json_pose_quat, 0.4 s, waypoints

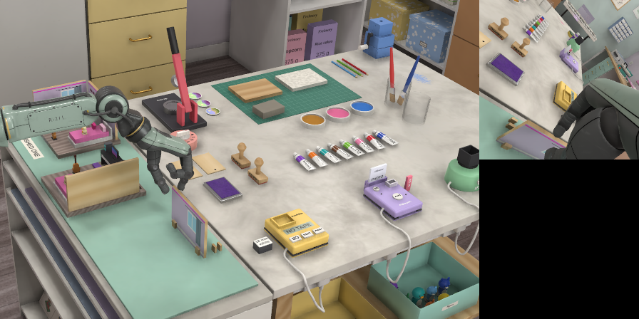R 651 -26 911, 6 -21 -98, 100 2 6, 8, tips 20 37 148, 21 76 150, 8 53 90, -13 49 80. Camera 251 -1519 1951, 30 79 -53, 95 -32 5
{"arm": {"position": [0.651, -0.026, 0.911], "rotation": [0.096, 0.699, 0.707, -0.054], "gripper": 0.008, "thumb": [0.020, 0.037, 0.148], "index": [0.021, 0.076, 0.150], "middle": [0.008, 0.053, 0.090], "ring": [-0.013, 0.049, 0.080]}}

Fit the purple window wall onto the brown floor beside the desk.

{"arm": {"position": [0.680, -0.059, 0.902], "rotation": [0.118, 0.644, 0.754, -0.060], "middle": [0.008, 0.053, 0.089], "ring": [-0.013, 0.049, 0.079]}}
